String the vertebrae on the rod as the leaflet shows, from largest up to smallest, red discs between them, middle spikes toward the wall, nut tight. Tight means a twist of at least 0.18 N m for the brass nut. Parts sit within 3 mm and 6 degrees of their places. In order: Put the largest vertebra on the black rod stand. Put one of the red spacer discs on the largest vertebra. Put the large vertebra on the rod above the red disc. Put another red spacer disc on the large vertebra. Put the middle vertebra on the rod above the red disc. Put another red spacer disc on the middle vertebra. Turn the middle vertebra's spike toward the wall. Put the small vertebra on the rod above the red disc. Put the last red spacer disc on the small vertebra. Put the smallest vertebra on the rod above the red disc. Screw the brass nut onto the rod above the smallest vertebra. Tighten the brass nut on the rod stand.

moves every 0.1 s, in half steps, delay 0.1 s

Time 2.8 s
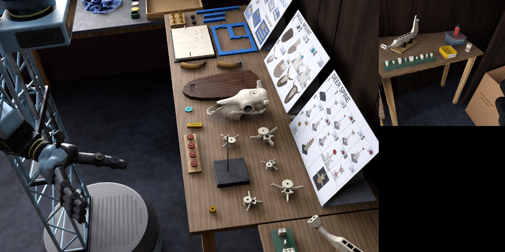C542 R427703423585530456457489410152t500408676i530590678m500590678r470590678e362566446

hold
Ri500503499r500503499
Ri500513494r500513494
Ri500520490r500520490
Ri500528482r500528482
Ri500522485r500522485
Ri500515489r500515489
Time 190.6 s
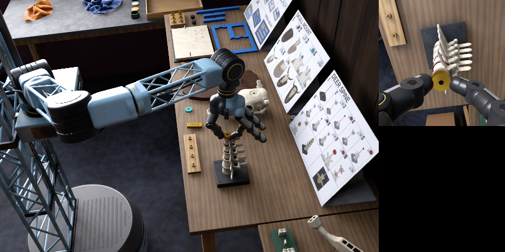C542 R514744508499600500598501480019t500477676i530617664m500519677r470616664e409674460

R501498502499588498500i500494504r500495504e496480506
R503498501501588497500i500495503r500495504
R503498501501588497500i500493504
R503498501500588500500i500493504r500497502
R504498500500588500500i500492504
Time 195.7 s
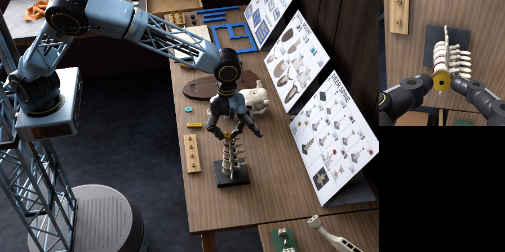C542 R514744508500600500598500519022t500476676i530595676m500521679r470605672e412620509

R501500502501420502500t500499500m500502500r500499501
R500500500500406500500t500495500i500504498m500505500r500502499
R500500500500404500500t500493500i500515492m500505500r500510493
R498500501500404500500t500494500i500520489r500508494
R500500500500402500500t500497500i500520488r500513490e494526457
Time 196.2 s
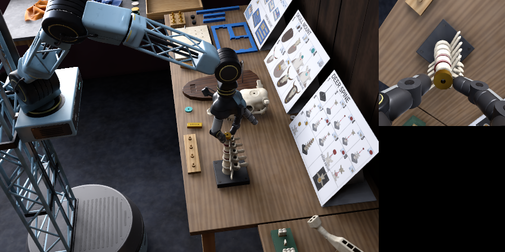C542 R514744508500600500566500575030t500473676i530599674m500526678r470608670e410624502

R500500500500402500500i500515489r500510491
R500502500501404502500i500510492r500509492
R501502502501404502500i500507494r500506495
R500502500500404500500
R499500498500404500500
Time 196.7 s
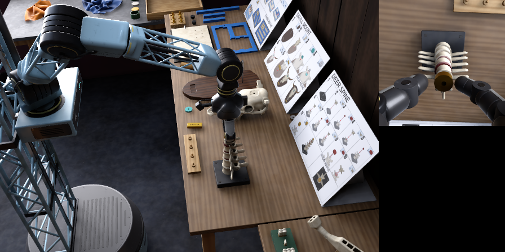C542 R514744508500600500484500599034t500470676i530623659m500527678r470623658e409630491

R498498501500406500500
R501500502500406500500e497534460
R501500502500408500500
R500502500501408502500
R500502500501408502500
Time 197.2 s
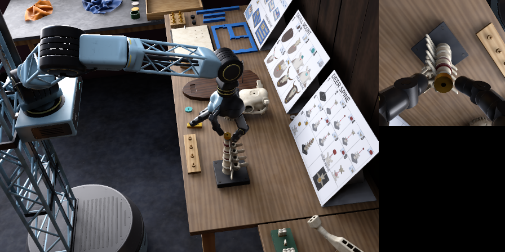C542 R514744508500600500415500552034t500470676i530624657m500527678r470625657e407638481

R500500500500408500500
R500500500500408500500
R499500503500408500500
R501500502500408500500
R500500500501408502500
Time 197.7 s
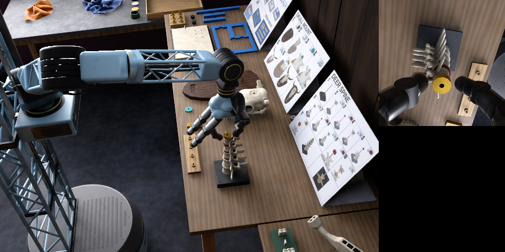C542 R514744508500600500404500472034t500470676i530624657m500527678r470625657e407647474

R500500500501410502500
R500502500500412500500
R500500500500412500500e498538475
R500500500500412500500
R501500502501412502500
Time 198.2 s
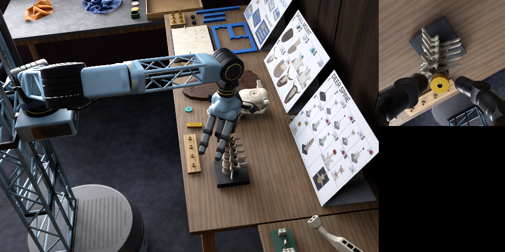C542 R514744508500600500455500411034t500470676i530624657m500527678r470625657e407656468

R499500503501412502500
R498500501500410500500
R500500500500410500500
R500500500501412502500
R500500500501412502500
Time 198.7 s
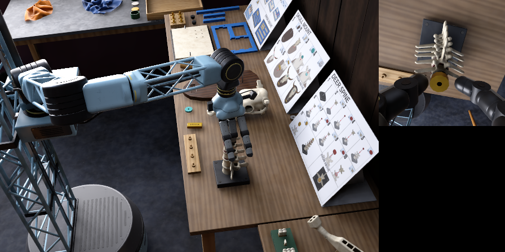C542 R514744508500600500533500406034t500470676i530624657m500527678r470625657e408664463

R500500500500412500500
R500500500500412500500
R500500500500412500500e503534488
R500502500501414502500
R500500500501414502500
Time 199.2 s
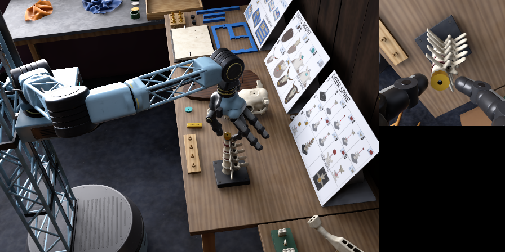C542 R514744508500600500591500458034t500470676i530624657m500527678r470625657e409672460

R498500501500414500500
R501500502500416500500
R499500498500426500500
R500500500500456500500
hold
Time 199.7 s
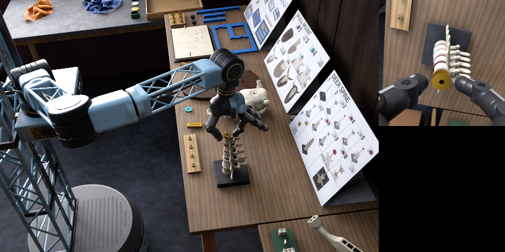C542 R514744508500600501595500531034t500470676i530624657m500527678r470625657e409678458

hold
R501500502498500501500
hold
hold
R500500500500502500500t500503500m500497500
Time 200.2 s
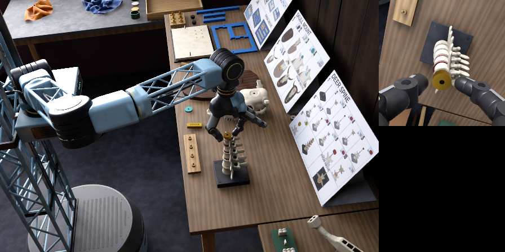C542 R514744508500600500593500538034t500470676i530624657m500527678r470625657e410678459

R500502500t500505500m500495500
R500502500500504500500t500505500m500495500
R500500500500506500500t500505500m500495500
R500500500500510500500t500505500m500494500
R500500500500516500500t500505500
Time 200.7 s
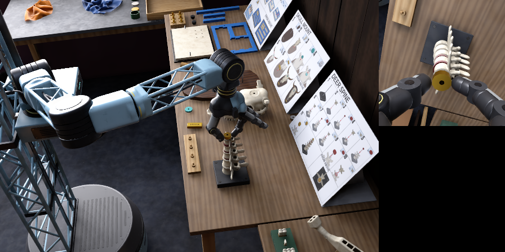C542 R514744508500600500594500534023t500475676i530624657m500522678r470625657e410678459

R500500500500530500500t500501500m500498500
R500500500500542500500t500507497i500498501m500489495r500498502
R500500500500554500500t500514494i500495505m500478490r500495505e498494501
R500500500500560500500t500519492i500493506m500471486r500491508
R500498500500562500500i500492506m500473487r500491507
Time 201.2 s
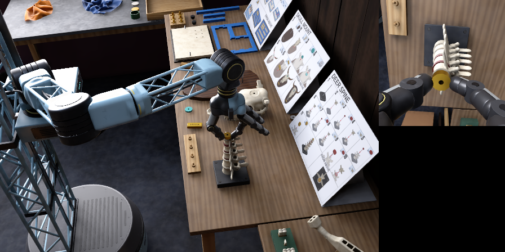C542 R514745508500600500600500506019t500477676i530622659m500519678r470623659e410676459

R501498502499562498500t500519493i500492506m500473488r500492506
R501498502499562498500i500492506r500492506
R501498502501560497500i500492505r500492505
R503498501500558500500t500519492i500492505r500492505
R503498501500558500500i500492505
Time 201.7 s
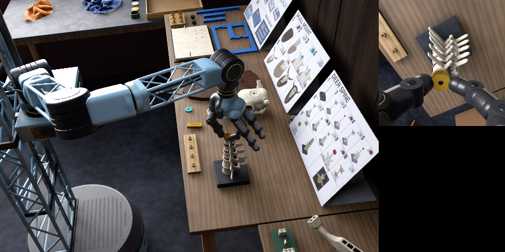C542 R514745508500600500588500452018t500477676i530611668m500518677r470610669e409671460

R503498501500558500500i500492505r500494503
R503498501499558498500i500492504r500494503
R504498500499558498500
R504498500499558498500r500494503e498486505
R504498500501558497500i500496502r500495502
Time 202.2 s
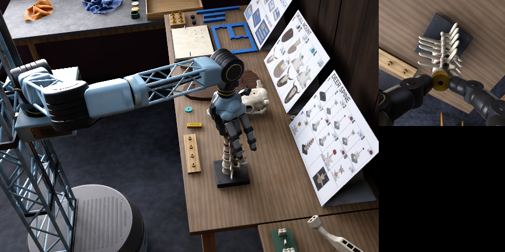C542 R514745508499600500552500415018t500477676i530598675m500518677r470601674e408666462

R504498500499558498500
R506498499500558500500i500497501r500497501
R506498499500558500500
R505498498499558498500
R505498498499558498500
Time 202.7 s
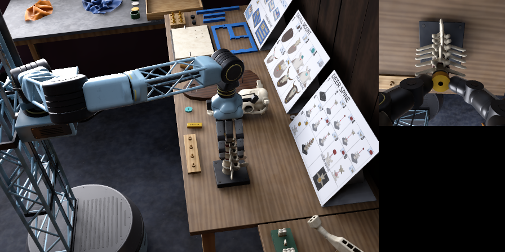C542 R514745508499600500503500400018t500477676i530594676m500518677r470595676e408662464

R505498498499558498500
R505498498499556498500
R505498498499544498500
R505498498500530500500
R505498498500522500500
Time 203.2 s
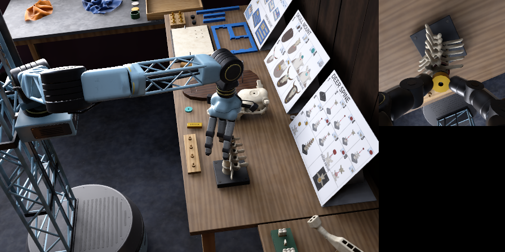C542 R514745508500600500456500410018t500477676i530594676m500518678r470595676e407656467

R505498496500520500500
R500500500500494500500
hold
hold
hold
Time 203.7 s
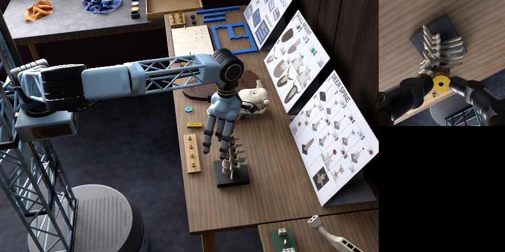C542 R514745509499600500451500413018t500477675i530594676m500519678r470595676e408656468

hold
R502500499500524500500
R502500499500548500500
R502500499500560500500
R501500497499560498500
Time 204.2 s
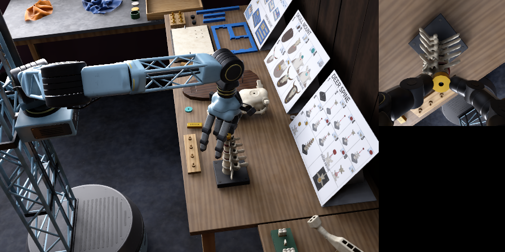C542 R514745509499600501430500429018t500477675i530594676m500519678r470595676e408653469

R501500497499560498500
R501500497500562500500
R501500497500562500500
R501500497500560500500
R501500497497546499500
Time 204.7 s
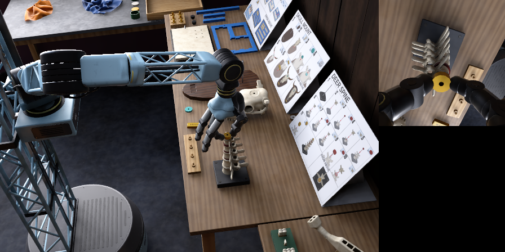C542 R514745509499600501405500469019t500477675i530594676m500519678r470595676e407648473

R500500500500478500500
R499500498
hold
hold
hold
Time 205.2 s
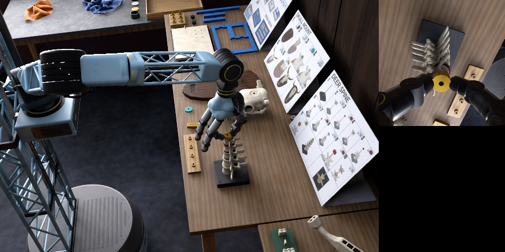C542 R514745509499600501406500465018t500477675i530594676m500519678r470595676e407647473

R501500497500508500500
R499500498500514500500
R499500498500516500500
R499500498500516500500
R501500497500518500500
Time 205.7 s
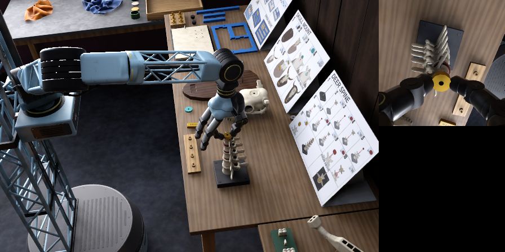C542 R514745509499600501403499475019t500477675i530594676m500519678r470595676e407646474

R501500497500518500500
R500500496500514500500
R500500496500508500500
R499500494499506498500
R499500494499506498500
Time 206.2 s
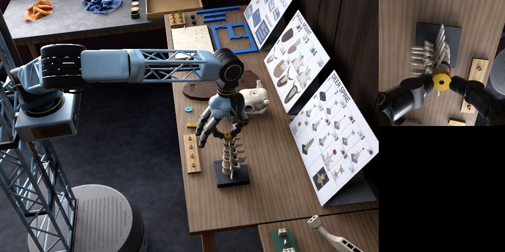C542 R514745510499600501401499485018t500478675i530594676m500519678r470595676e408645475

R499500494498506501500
R499500494498508501500
R499500494500512500500
R499498494500514500500
R499500494500512500500
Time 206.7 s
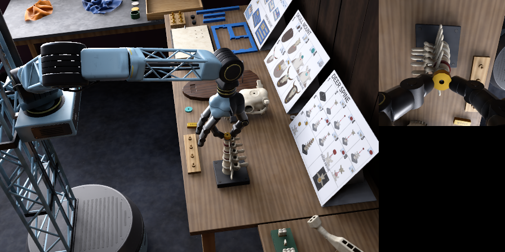C542 R514745510499600501400499492018t500478675i530594676m500519678r470595676e408644476

R499500492500510500500
R499500492499508498500
R499500492498506501500
R499498492498506501500
R499500492500506500500
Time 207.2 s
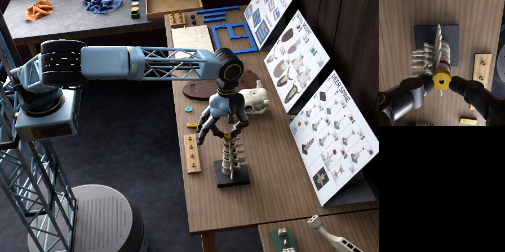C542 R514745510499600501400499499017t500478675i530594676m500518678r470595676e408644476

R497500493499508498500
R499500492500508500500
R499500492498506501500
R499500492500506500500
R497500493500508500500
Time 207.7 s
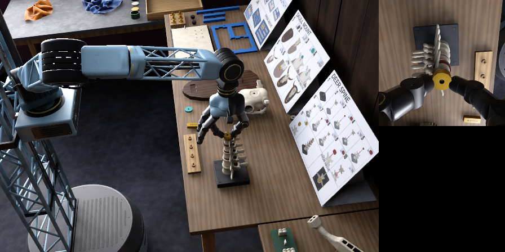C542 R514745510499600501400499503017t500478675i530594676m500519678r470595676e408643477

R497500493500508500500
R499500492498506501500
R499500498500498500500
hold
hold
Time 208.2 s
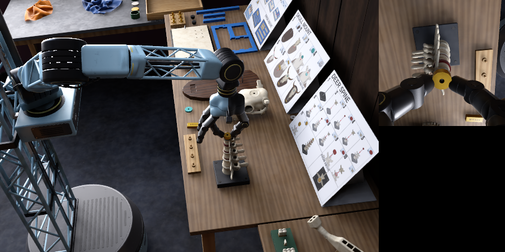C542 R514745510499600501400499505017t500478675i530594676m500518678r470595676e408643477

hold
hold
R498500496500508500500m500471486
R498500496500512500500t500520492m500470486
R498500496500516500500
R498500496500516500500
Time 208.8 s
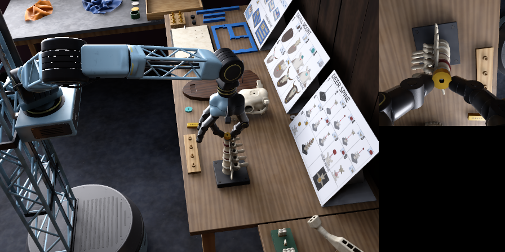C542 R514745510499600502401499510017t500478675i530594676m500518678r470595676e408643477

R498500496500516500500
R498500496498516501500
R498500496498516501500
R498500496500514500500
R498500495500510500500
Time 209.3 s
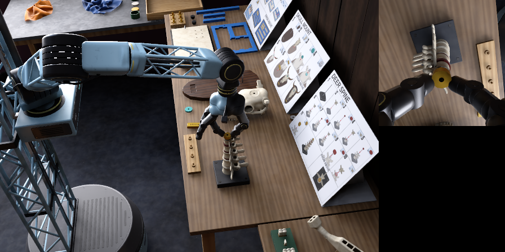C542 R514745511499600502403499524016t500478675i530594676m500518677r470595676e408641479

R497500493
hold
hold
R499500498500500500500
hold
hold
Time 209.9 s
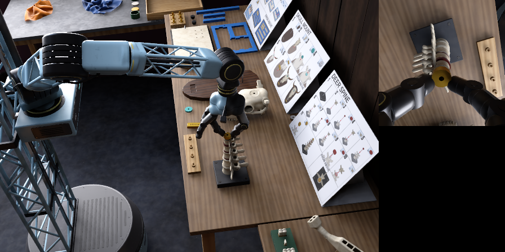C542 R515745511499600502404499526014t500479675i530594676m500516677r470595676e409641480

Rt500519492m500474487
hold
Rt500517493m500476488
R496498486t500508497m500488495
R495498483t500499500m500500501
R494498481498498501500t500499500m500501500
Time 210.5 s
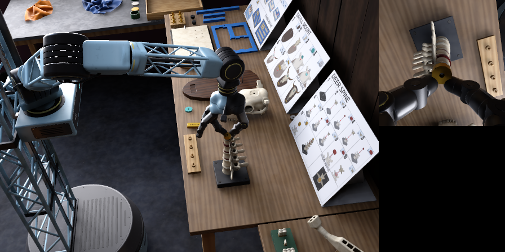C542 R515745512499600502403499526007t500482674i530594676m500513676r470595676e409641480

Rt500499500
Rt500500499m500500499
Rt500500499m500499499
R495502489t500497499i500504498m500503499r500504498
Rt500493499i500515492m500508499r500515492
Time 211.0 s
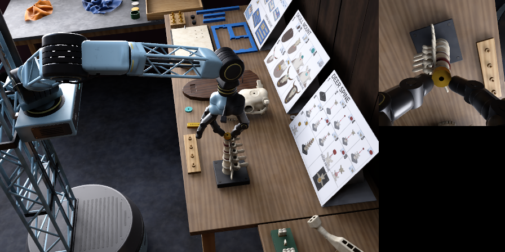C542 R514745510499600502403499525021t500476675i530595676m500520678r470595676e408641479

R498500496500498500500t500492500i500517491m500509499r500520489
R499500503t500494500i500521487m500506500r500520488
Rt500498501i500517488m500503501r500515489
R500500500t500501501i500512491m500500501r500510492
R500500496i500507494r500506494
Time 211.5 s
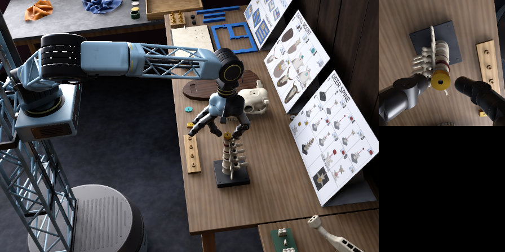C542 R514745510499600502403499525035t500469675i530619661m500527677r470619662e408641479

R499500492
R499500494i500502498r500502498
R500500496
hold
hold
R501498502t500501500
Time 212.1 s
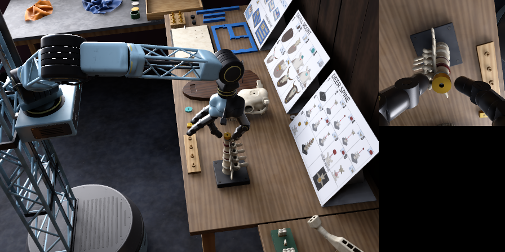C542 R514745509499600502403499525033t500471676i530624657m500527678r470625657e408641479

R502498504t500504500m500496500
Rt500505500
Rm500496500
Rt500505500m500496500
Rt500505500m500496500
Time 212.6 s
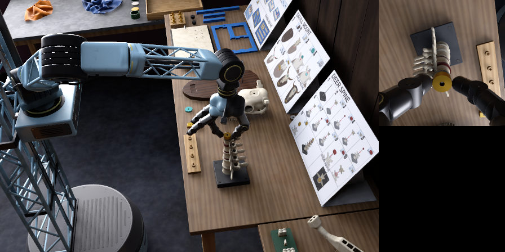C542 R514745509499600502403499525025t500475676i530624657m500523678r470625657e408641479

Rm500496500
Rt500504499m500494498
Rt500513495i500495504m500480492r500495505
Rt500522490i500493506m500467484r500493506
Rt500524488i500492506m500464481r500493506
Rt500525489i500492506m500463482r500492506
